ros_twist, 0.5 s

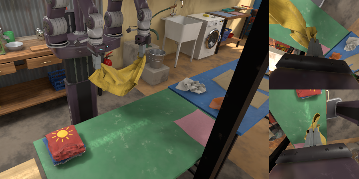R 375 -103 1261, 0 1 -100, -100 0 0, 5. L 374 189 1263, 2 0 -100, -35 94 0, 3. Base. Camera 1185 -501 1709, -65 53 -55, 60 80 6

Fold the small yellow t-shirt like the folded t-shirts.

right_twist: {linear: {x: -0.037, y: -0.072, z: 0.022}, angular: {x: 0.00, y: 0.00, z: 0.00}}
right_gripper: {position: 0.002}
left_twist: {linear: {x: -0.035, y: -0.021, z: 0.022}, angular: {x: -0.01, y: 0.01, z: 0.18}}
left_gripper: {position: 0.000}
cmd_vel: {linear: {x: 0.000, y: 0.000}, angular: {z: 0.000}}
